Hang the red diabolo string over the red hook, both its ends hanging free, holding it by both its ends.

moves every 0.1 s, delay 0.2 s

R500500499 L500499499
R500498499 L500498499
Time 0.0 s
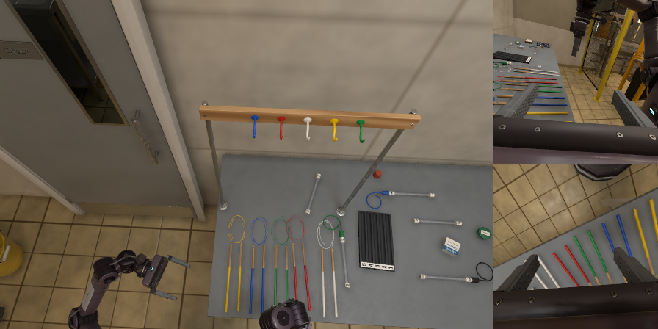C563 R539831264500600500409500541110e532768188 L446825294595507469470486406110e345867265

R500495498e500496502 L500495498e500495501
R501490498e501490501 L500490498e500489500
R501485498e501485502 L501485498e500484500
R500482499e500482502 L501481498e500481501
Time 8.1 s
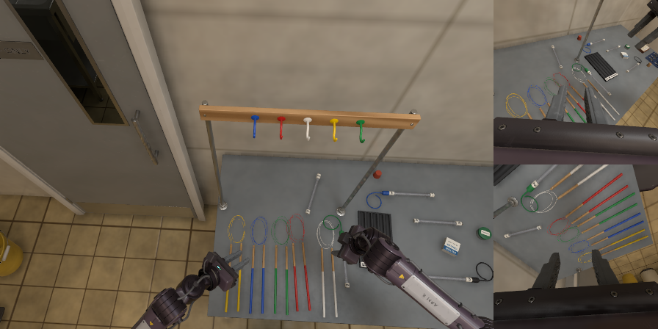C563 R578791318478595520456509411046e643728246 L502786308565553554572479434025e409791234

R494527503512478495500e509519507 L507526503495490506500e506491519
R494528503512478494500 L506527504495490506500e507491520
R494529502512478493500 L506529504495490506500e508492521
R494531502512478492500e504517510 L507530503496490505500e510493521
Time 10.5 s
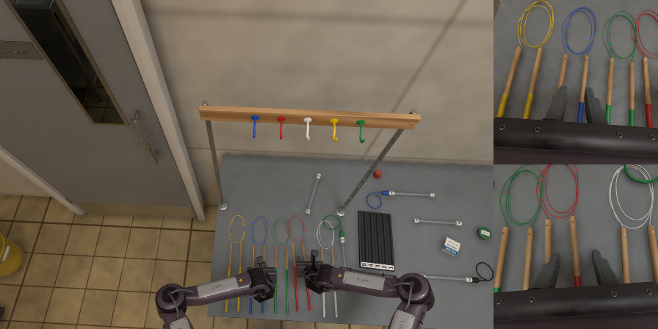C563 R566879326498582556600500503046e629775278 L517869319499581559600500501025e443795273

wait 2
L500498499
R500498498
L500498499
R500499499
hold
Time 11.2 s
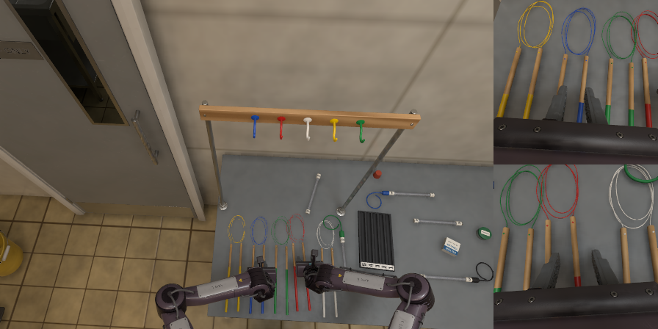C563 R566879326498583556600500503046e630775278 L517868319500581559600500501025e443795273

hold
R500507501500499500460
R500513503501499500460
R500510502501500500460
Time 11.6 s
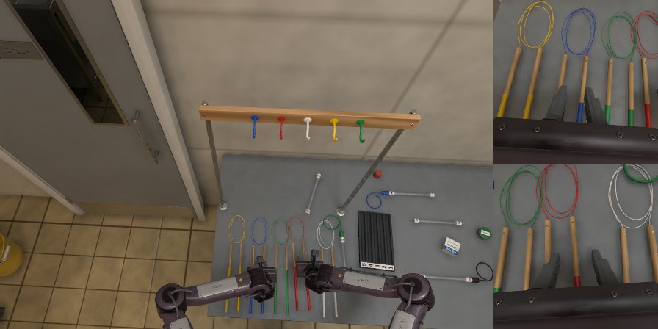C563 R566880326498583556600500504046e629775278 L517868319500581559600500501025e443795273

R500502500500500500500
hold
R499500500500500500466
R499500500500500500500
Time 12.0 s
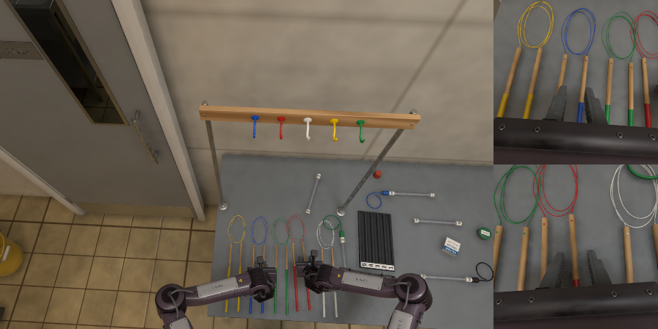C563 R566883327498582557600500504019e629777278 L517868319500581559600500501025e443795273

R500501499
hold
R501499500
R502490501 L501499499
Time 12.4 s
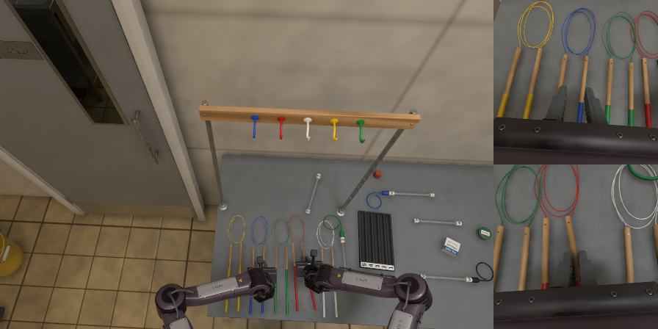C563 R566882327498582557600500504009e629777278 L517868319500581559600500501025e443795273

R506478504 L504499499
R516463507501500501500 L514499499
R526456505501498502500 L526500499
R525467504 L527501500
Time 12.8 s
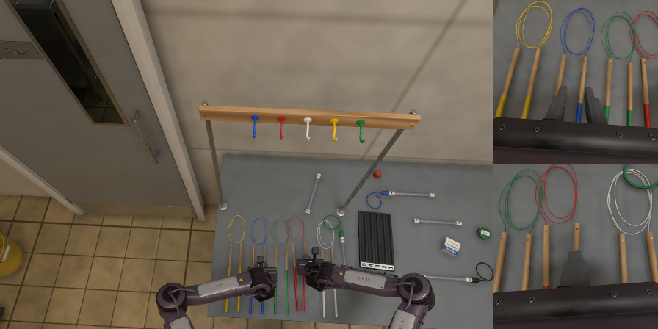C563 R569874329497582557600500504000e633772276 L520868319500581559600500501025e446795274

L514501500
R501498501500499500500 L502500500
hold
hold
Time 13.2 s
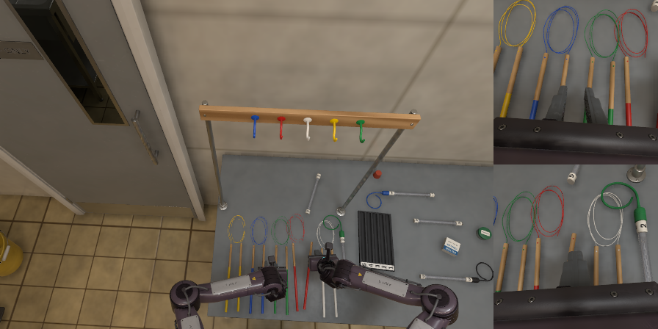C563 R576866330495582557600502506000e641767269 L527869320499581559600500501025e453797276

hold
hold
hold
hold
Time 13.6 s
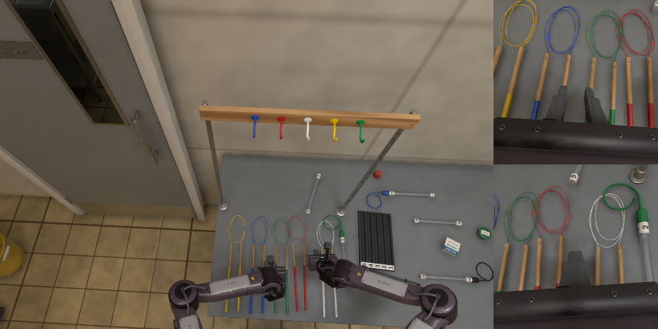C563 R575866330495582557600502506000e641767269 L527869320500581559600500501025e453797276

hold
hold
R496502502497498499533 L502501492499500500503
R492505506494495498500 L506503485497500500500
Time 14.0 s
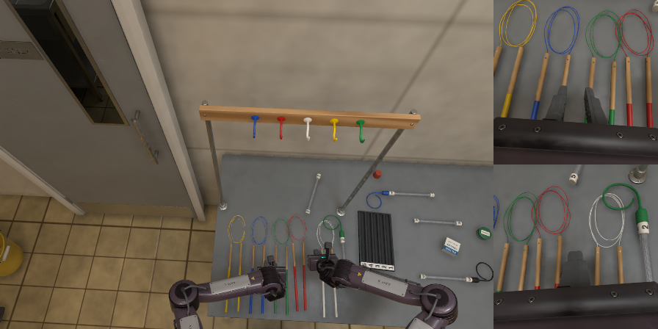C563 R575866331495582557600502506000e641767269 L527869320500581559600500501025e453797276

R488507510491493497500 L510505478496501500500
R486509512488492496500 L512506473495501500500e515503504
R485510513487491496500 L513506470495501500500e519494508
R485510512487491496500 L513505471495501500500e521487510
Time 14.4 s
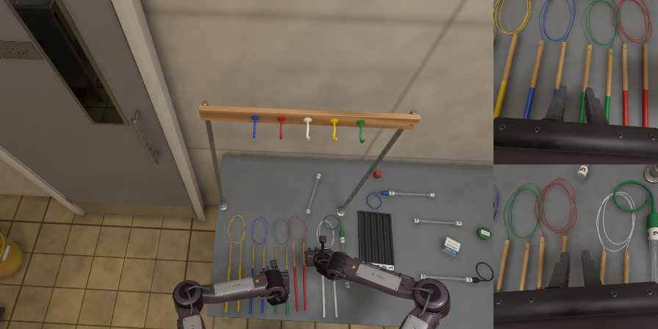C563 R571869335494589545599499516032e633767275 L531871311500584554600500500028e457800277

R485509512488491496500 L513506470495501500500e522485510
R485508512488491496500 L513507470495501500500e524483510
R486508512487491496500 L513506471494501500500e524484508
R486509512487491496500 L513506471494501500500e525485506
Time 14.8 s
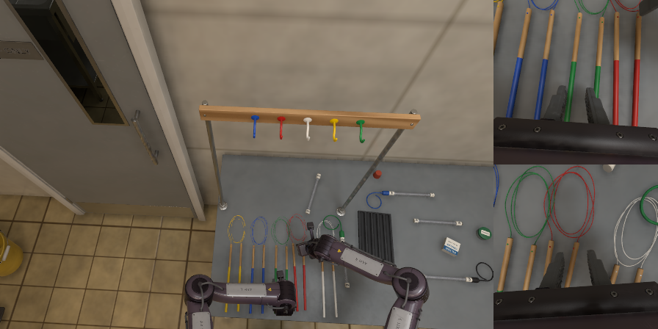C563 R565874341494596526595498530033e620768283 L537874299501588548600500498028e467793281

R486509512488490496500 L512506470494501500500e526486504
R486508511488491496500 L512506471495501501500e526484505
R489506509490493496500 L510504476496501500500e522485503
R492503507494495497500 L507503483497501500500e515488502
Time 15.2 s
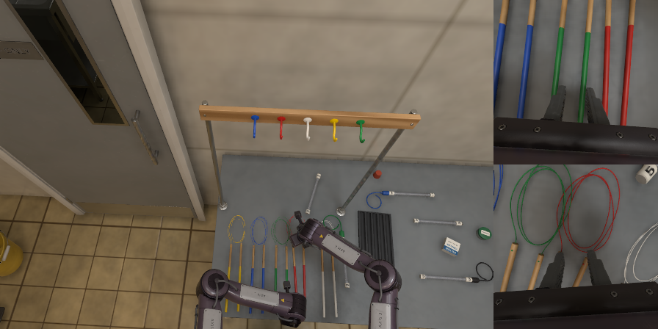C563 R559878346498600506590499543033e600772289 L543877286501591540600500497028e479787284

R496501503497497499500 L503502491498500500500e507493501
R498499500 L501500497
hold
hold
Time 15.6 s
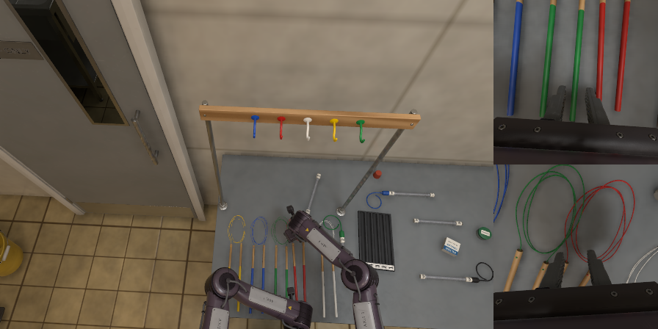C563 R556879349500600500588500548033e589775289 L545878282502593538600500496028e484783284

hold
hold
hold
L499500499
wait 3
R500505498 L500505498e504496500
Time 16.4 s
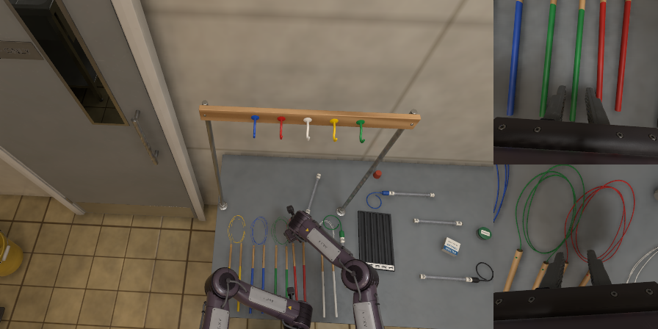C563 R556879349500600500588500548033e590775289 L545878282501593538600500496028e484783284

R500511498 L500511498e508493500
R500511498 L500511499e505497500
R501506499 L499508500
R500504498 L499505499
R499502498 L499502499
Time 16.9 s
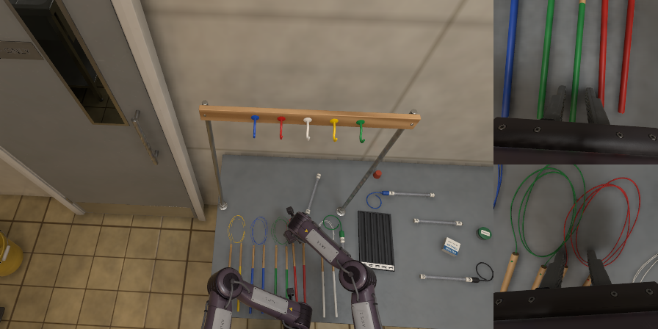C563 R556884349500600500588500548033e588778289 L545882282501593538600500496028e486782284

hold
hold
R500501498500500500467 L499502499499500500472
L499501499
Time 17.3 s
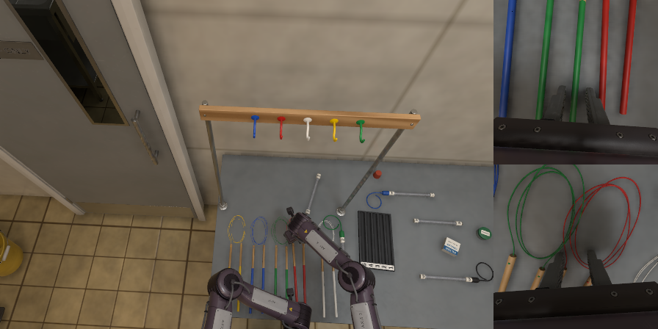C563 R557884349500600500588500548033e588779289 L545883282501592538600500496028e486783284

R500500498
hold
hold
hold
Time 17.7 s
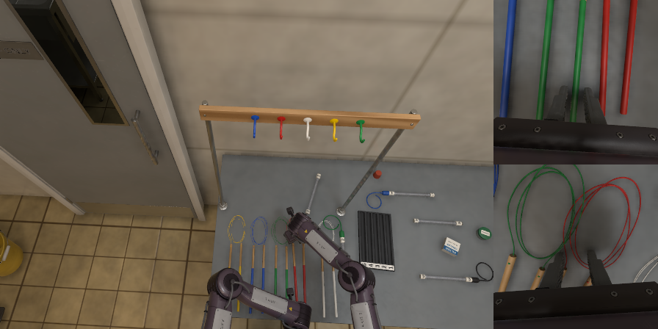C563 R557884349500600500588500548025e588778289 L545883282501593537600500496009e486783284

hold
hold
hold
R500499498
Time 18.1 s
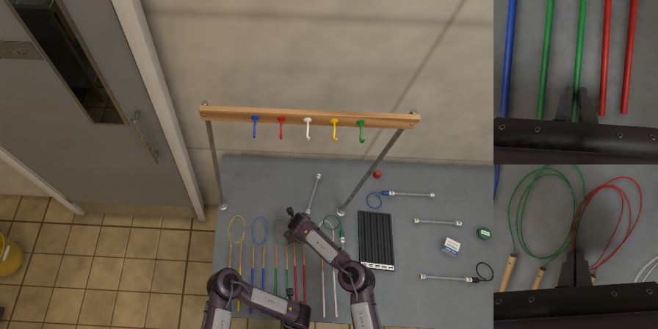C563 R556884349500600500588500548001e588778289 L545883282501593537600500496009e486783284

R499493498
R499485497
R499480497
R499479497
R499482497
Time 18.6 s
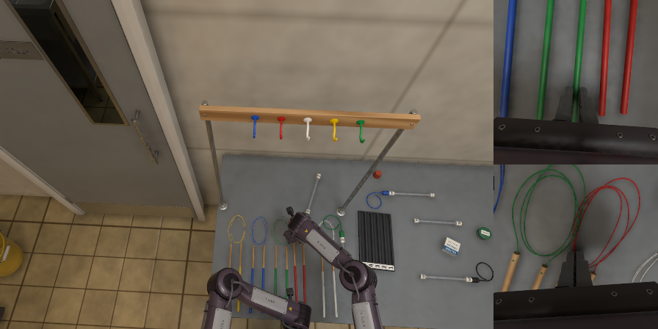C563 R556880348500600500588500548001e590775290 L545883282501593537600500496009e486783284

R499487497
R499493498
hold
hold
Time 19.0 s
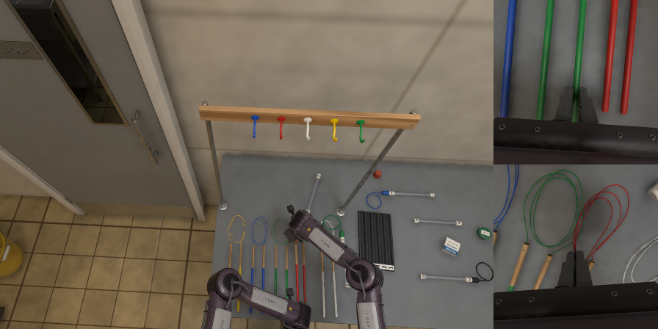C563 R556873347500600500588500548001e592771290 L545883282501593537600500496009e486783284

hold
hold
hold
R500500498
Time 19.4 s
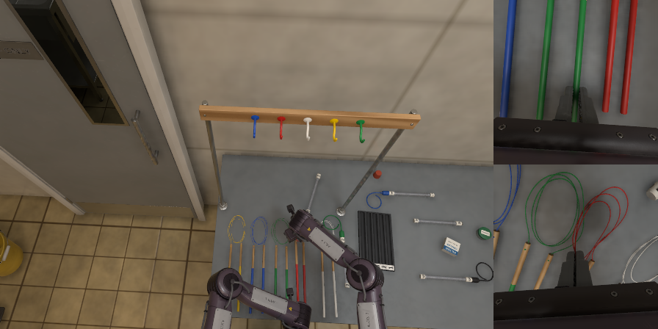C563 R556873347500600500588500548001e592771290 L545883282501593537600500496009e486783284

hold
hold
hold
hold
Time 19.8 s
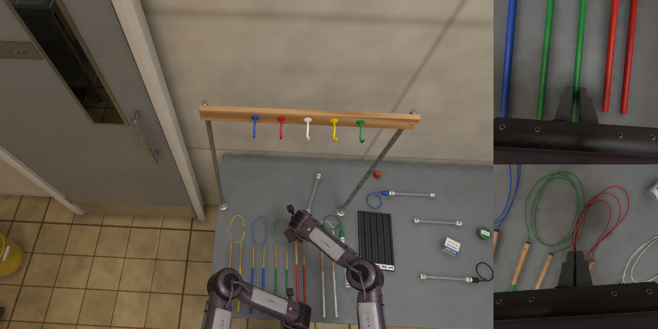C563 R556874347500600500588500548001e592771290 L545883282501593537600500496009e486783284

hold
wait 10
L499495501498501500500
L496489504496503500500
L491488509496506500500
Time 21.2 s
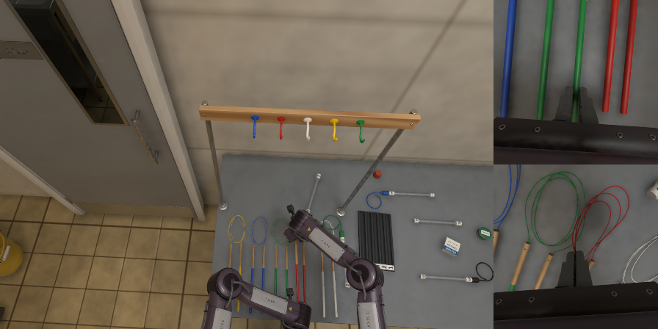C563 R556874347500600500588500548001e592771290 L545883282501593537600500496009e485782284

L486490513497510500500
L484492516498512500500
R499499498 L483495518499513500500
L483498521499513500500
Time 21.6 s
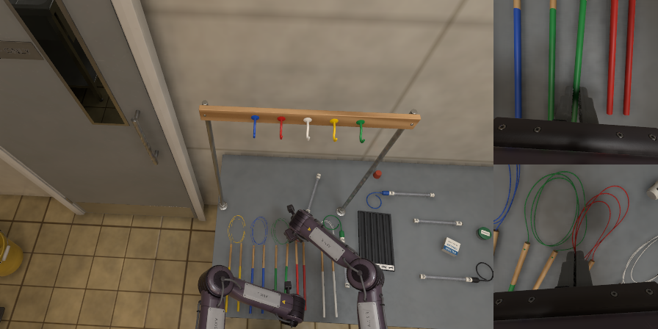C563 R556874347500600500588500548001e592771290 L540878287505595532599500485009e474776285

L484498523499513500500
L485498526500514500500
L486499527500514500500
L487499530500514500500e485489497
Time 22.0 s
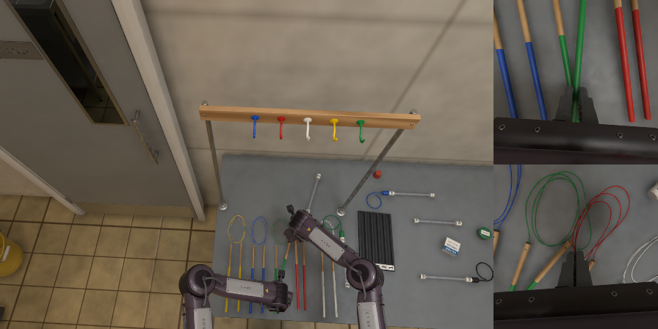C563 R556874347500600500588500548001e592771290 L533877297511595528594500465009e461771284

L488499531500514500500
R500504499 L491498528500512500500
R498509499 L493499522500509500500
R498510499 L495499516501506500500
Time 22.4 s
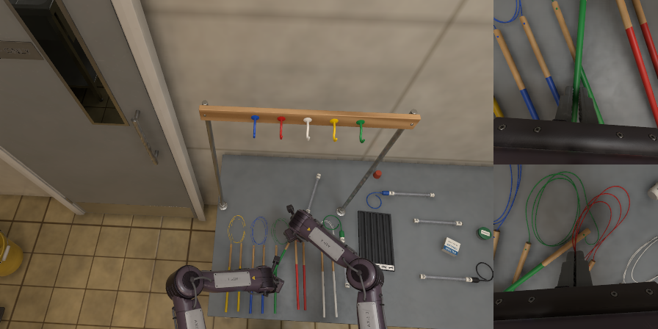C563 R556874347500600500588500548001e592771290 L528877310516595525584500446009e456767282

R499507499 L496499511501504500500
R500504498 L498499505
L500499500500501500500
hold
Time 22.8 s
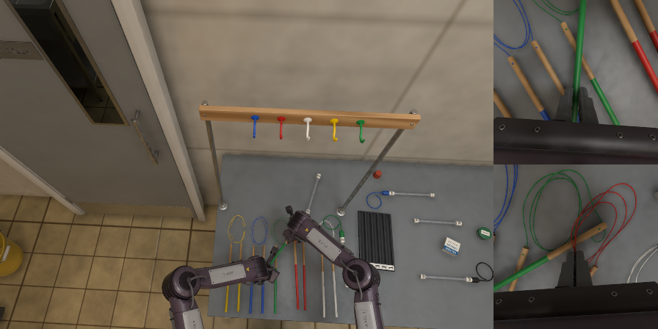C563 R555878348500600500588500548001e590774290 L525877317518595524579500439009e455766282

L500499499
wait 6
R500499499500500500527
hold
hold
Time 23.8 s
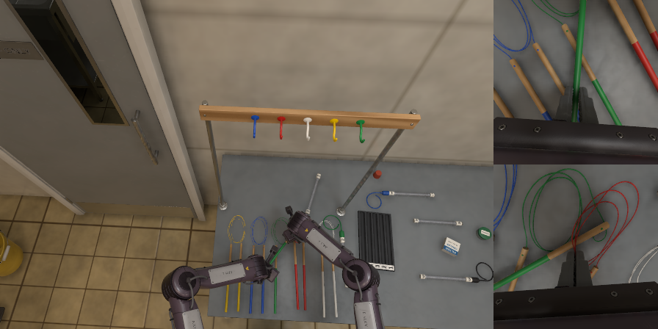C563 R555878348500600500588500548001e590774290 L525877317518595524579500439009e455766282

R501499498
hold
hold
hold
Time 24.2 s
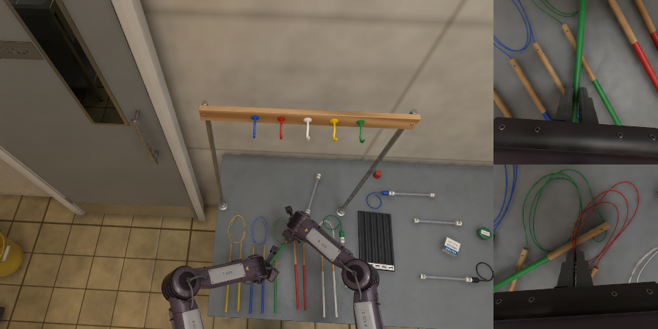C563 R555878348500600500588500548016e590774290 L525877317518595524579500439009e455766282

hold
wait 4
R501499497500501500500
R504493493501504500500
R507487488502507500500
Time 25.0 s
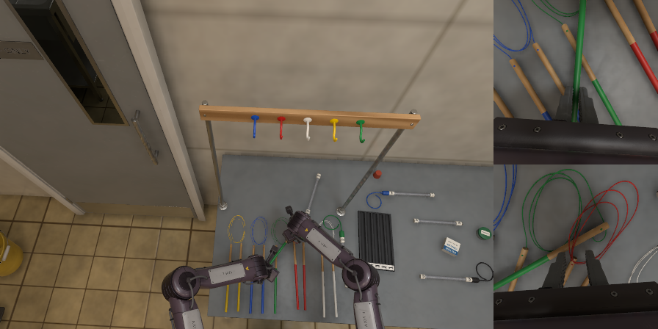C563 R555878347500600500588500547028e590774290 L525877317518595524579500439009e455766282

R510490485506510501500
R509496483510511502500
R508500483513511503500
R506502485514511503500
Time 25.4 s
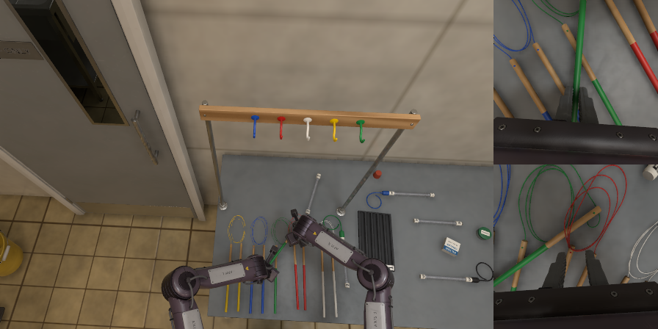C563 R558875342499600509594498535028e605770288 L526877317519595524579500439009e455766282

R506503485514511503500
R506504485514511503500
R506504486514510503500
R506504486514510502500
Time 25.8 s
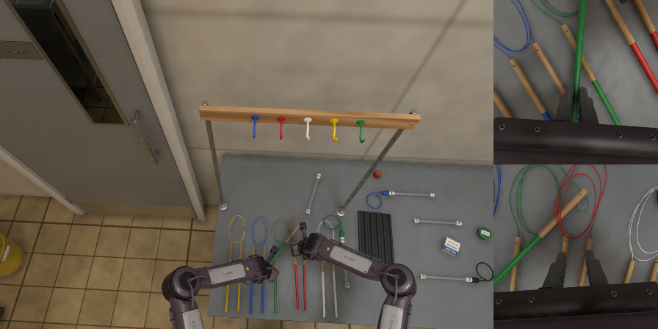C563 R561876336498595530598497518028e619771284 L526877317518595524579500439009e455766282

R507504485514511502500
R506503485514510502500
R505503488512508502500
R504502491509506502500
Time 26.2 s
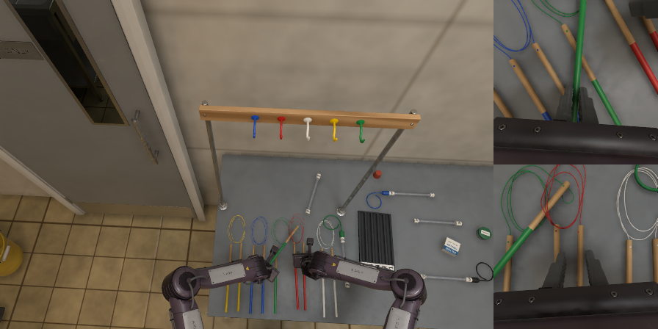C563 R564878330501587550600498502028e625774281 L526877317518595524579500439009e455766282

hold
R501499498501501500500
hold
hold
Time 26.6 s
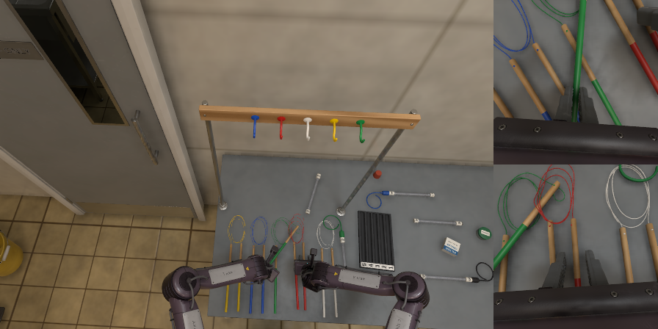C563 R565879327502582557600500496028e627776280 L526877317518595524579500439009e455766282

R499505499
R500510499
R500510499
R499506499
R499502499
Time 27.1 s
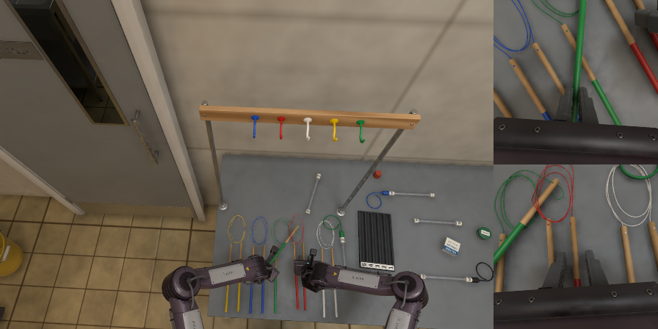C563 R566881327502583556600500496028e626778280 L526877317518595524579500439009e455766282

hold
hold
R500500500500500500472
hold
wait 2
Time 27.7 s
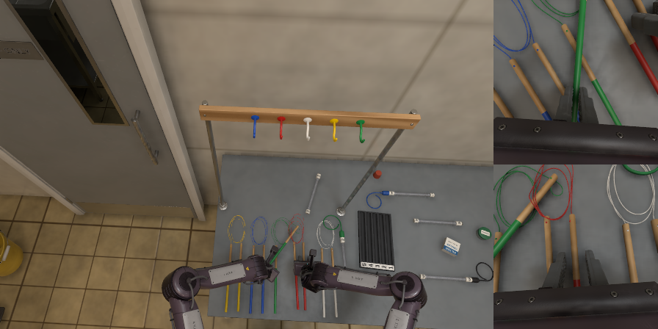C563 R565883327502583556600500496028e626778280 L526877317518595524579500439009e455766282

hold
hold
hold
R499500499
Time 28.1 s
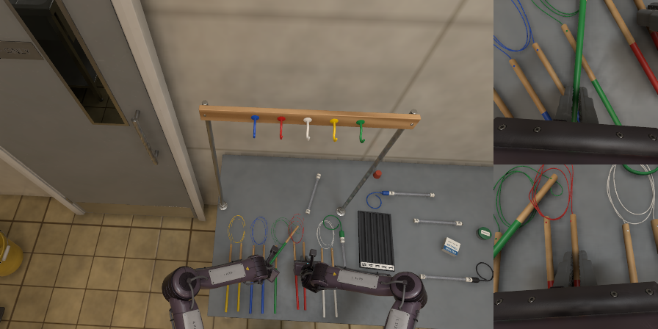C563 R566883327502583556600500496009e626778280 L526877317518595524579500439009e455766282

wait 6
R499497500
R499491502501500500500
R500480507
R500469512
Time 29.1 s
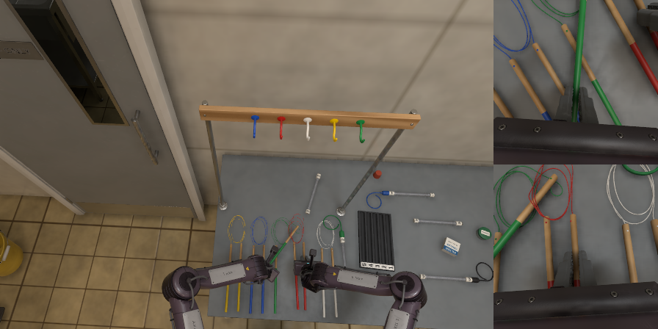C563 R565882328502582557600500496009e626778280 L526877317518595524579500439009e455766282

R501462516500499500500
R502460521501497501500
R502461525502496501500
R502461527502496501500
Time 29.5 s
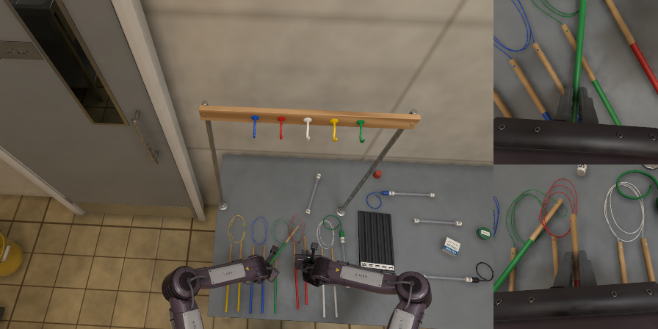C563 R566868334501582558600500497009e630770278 L526877317518595524579500439009e455766282

R502461526501495501500e504482497
R503460524501495501500e505480494
R505458518501495501500
R507456512501494501500
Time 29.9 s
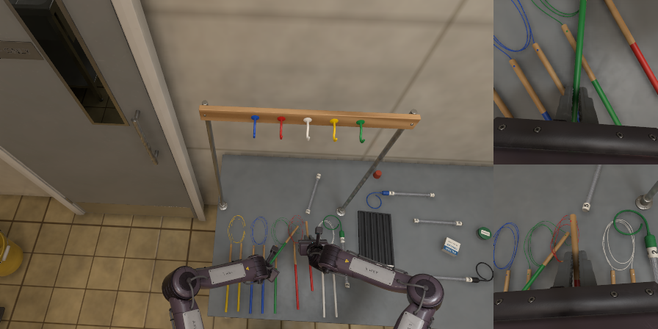C563 R567851346496581559600502504009e633762276 L526877317518595524579500439009e455766282

R509454506501494502500
R510454500501494502500
R511455496501494502500
R512456494501495501500e514488482
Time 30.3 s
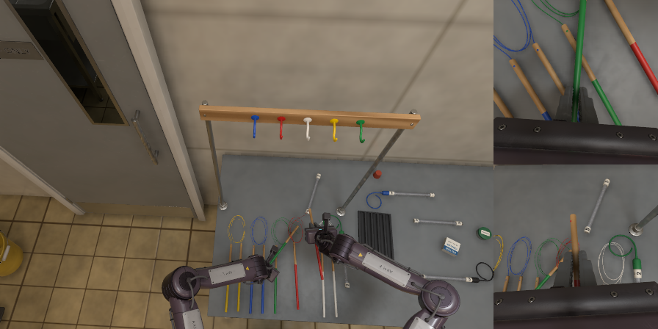C563 R570832351489580559599505513009e640756268 L526877317518595524579500439009e455766282

R511456493501495501500e513486481
R511455492500495502500
R510459492500495502500
R509467493500496501500
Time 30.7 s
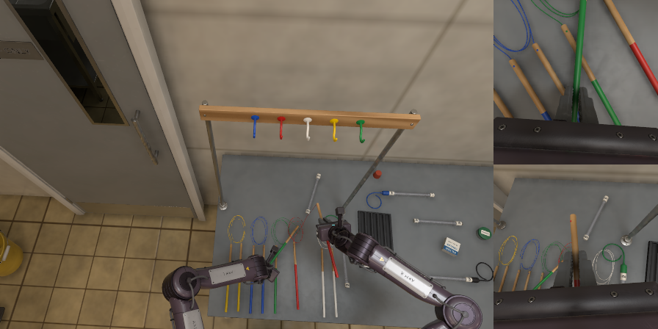C563 R576813348482578559597507521009e647751259 L526877317518595524579500439009e455766282

R506475495500497500500
R504482496500498500500
R502488497
R500494498
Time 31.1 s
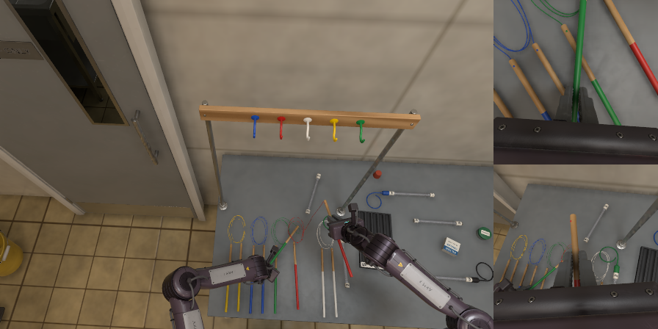C563 R579800346477578558596508527009e650749255 L526877317518595524579500439009e455766282

R499498499
hold
hold
hold
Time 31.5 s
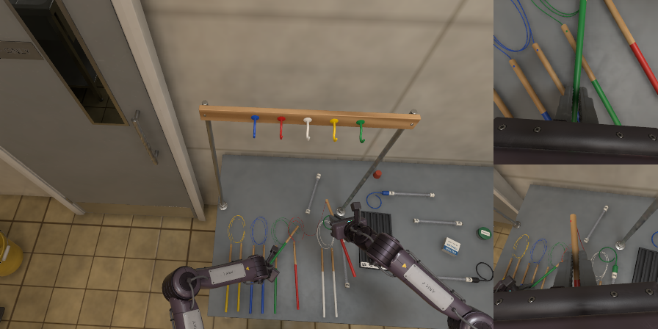C563 R580798346477578558596508527009e650749254 L526877317518595524579500439009e455766282

hold
hold
hold
hold
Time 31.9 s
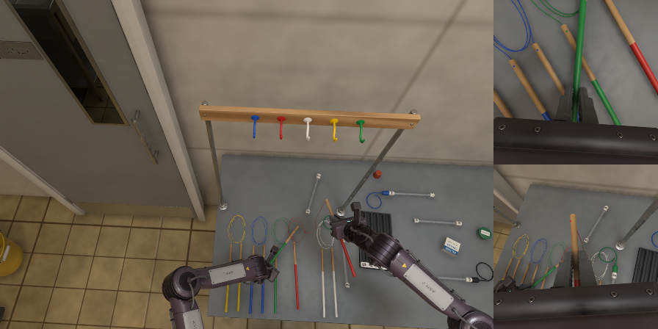C563 R580798346477578558596508527009e650749254 L526877317518595524579500439009e455766282

hold
hold
hold
hold
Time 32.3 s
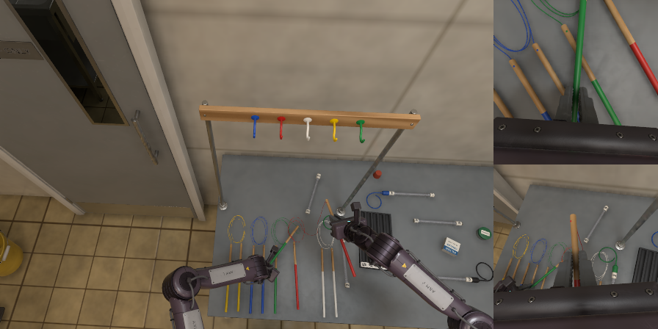C563 R580798346477578558596508527009e650749254 L526877317518595524579500439009e455766282

hold
hold
hold
hold
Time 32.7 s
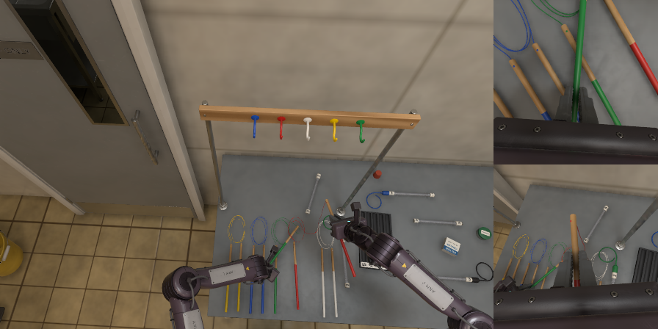C563 R580798346477578558596508527009e650749254 L526877317518595524579500439009e455766282

hold
hold
hold
R499499499500499500500
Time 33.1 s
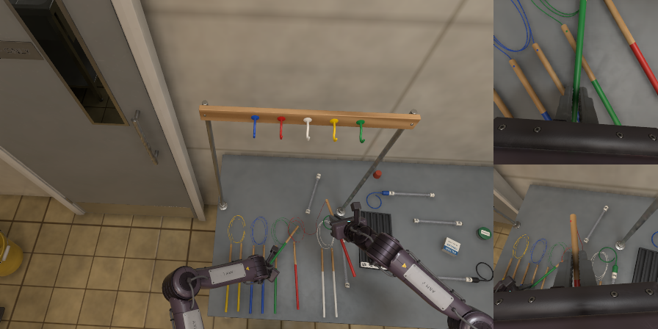C563 R580798346477578558596508527009e650749254 L526877317518595524579500439009e455766282

hold
hold
hold
R499499498
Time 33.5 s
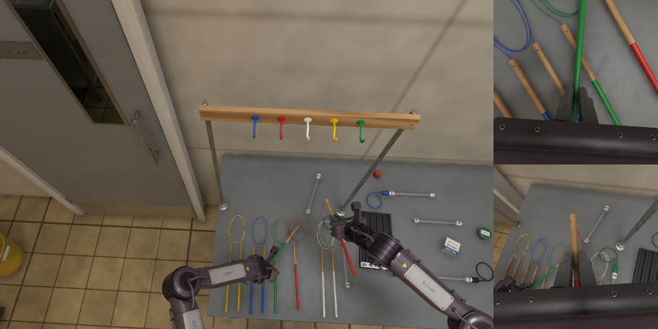C563 R580798346476578558596509528009e650749254 L526877317518595524579500439009e455766282

hold
L500500500
L506500502501497500500
L514500506501493499500
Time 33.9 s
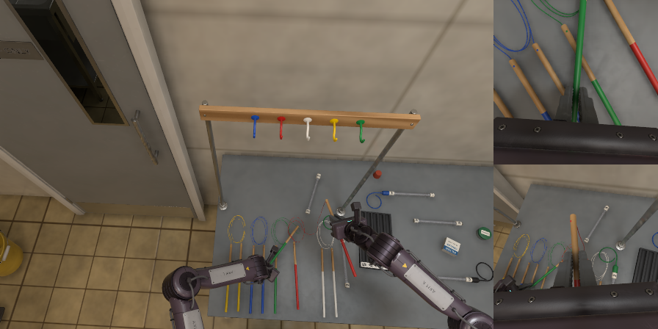C563 R580798346476578558596509528009e650749254 L526877317518595524579500439009e455766282

L521500512502489499500
L525500518504487498500
L527499525506487497500
L525499532507489497500
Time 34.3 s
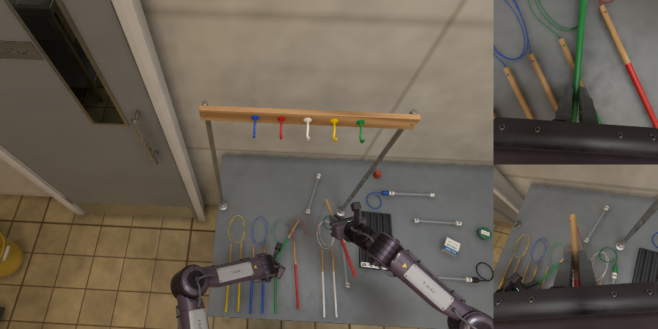C563 R580798346476578558596509528009e650749254 L534878322516594529587500451009e463770284

L521499535508492497500
L518499536508493496500
L516499536508494496500
L514499535508495497500
